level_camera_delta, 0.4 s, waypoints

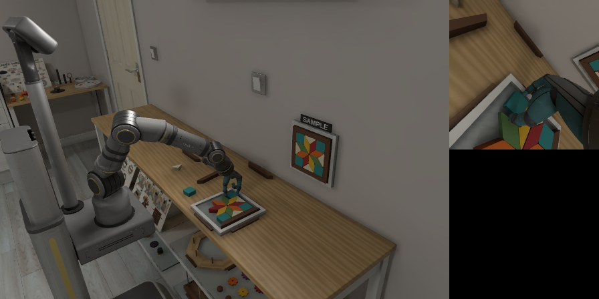R -9 729 1097, -14 98 -11, 81 18 56, 28, tips 13 12 104, 13 67 105, 6 37 59. Base. Camera 764, -2 44 90, 100 5 0

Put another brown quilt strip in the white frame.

R492500495500500500501t500499500i500500500m500500502 B500501500
